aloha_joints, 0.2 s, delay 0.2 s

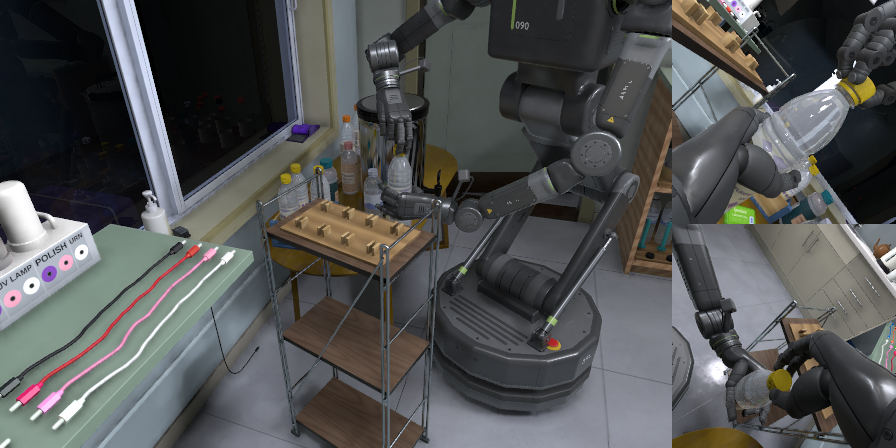R joints 26 51 -38 124 64 -66 -13, 359 -154 837, 0 0 -100, 46 89 0, 22, tips 15 28 124, 25 64 125, 5 65 126, -10 40 58, -21 40 53. L joints 21 1 -67 49 12 38 96, 357 -190 713, -12 -99 5, -99 12 -7, 27, tips 15 -21 125, 24 -75 128, 5 -50 115, -12 -50 116, -28 -91 108. Torso joints 290. Base. Camera 1127 658 1278, -49 -71 -51, -80 60 -6
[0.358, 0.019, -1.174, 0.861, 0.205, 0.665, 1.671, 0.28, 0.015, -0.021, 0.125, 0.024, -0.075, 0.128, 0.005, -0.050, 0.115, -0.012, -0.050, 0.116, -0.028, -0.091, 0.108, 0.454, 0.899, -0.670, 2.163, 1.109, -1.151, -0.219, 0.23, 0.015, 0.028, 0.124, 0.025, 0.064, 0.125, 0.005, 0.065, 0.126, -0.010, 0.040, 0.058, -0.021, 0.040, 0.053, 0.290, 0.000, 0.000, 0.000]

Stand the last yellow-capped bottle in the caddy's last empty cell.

[0.358, 0.022, -1.173, 0.868, 0.205, 0.657, 1.670, 0.35, 0.015, -0.018, 0.125, 0.024, -0.079, 0.128, 0.005, -0.054, 0.116, -0.012, -0.053, 0.116, -0.028, -0.095, 0.107, 0.455, 0.899, -0.670, 2.164, 1.109, -1.152, -0.218, 0.07, 0.019, 0.060, 0.111, 0.022, 0.048, 0.120, 0.005, 0.048, 0.118, -0.010, 0.041, 0.057, -0.021, 0.041, 0.052, 0.291, 0.000, 0.000, 0.000]
